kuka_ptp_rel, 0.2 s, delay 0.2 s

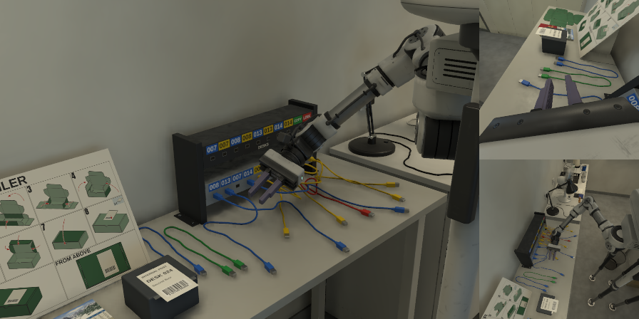R joints 57 107 -129 109 12 43 34, 665 82 894, -3 90 -43, 92 19 33, 24. Torso joints 665. Camera -183 848 1457, 71 -60 -38, -65 -76 -3

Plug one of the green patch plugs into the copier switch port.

PTP_REL {A1 -5.70, A2 -0.08, A3 2.08, A4 -3.44, A5 -10.04, A6 5.73, A7 3.43}
